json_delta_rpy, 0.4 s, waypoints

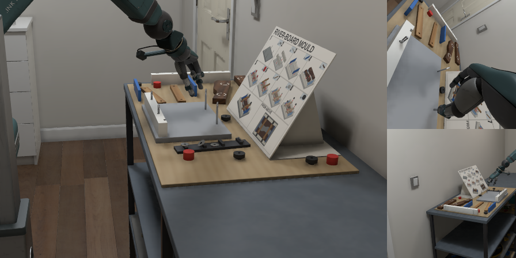R 415 -566 995, -16 -32 -93, 83 -55 5, 33, tips 15 13 125, 15 78 125, 7 44 74. Base. Camera -1050 -241 1405, 92 -20 -34, -21 -98 2

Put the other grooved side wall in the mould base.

{"arm": {"position": {"x": 33.3, "y": -68.2, "z": -11.3}, "rotation": {"roll": -9.5, "pitch": 8.4, "yaw": 10.5}, "grip": 0.23, "thumb": {"thumb_x": 0.0, "thumb_y": 6.3, "thumb_z": -0.2}, "index": {"index_x": 0.0, "index_y": -5.2, "index_z": -0.4}, "middle": {"middle_x": 0.0, "middle_y": 0.0, "middle_z": -0.1}}}
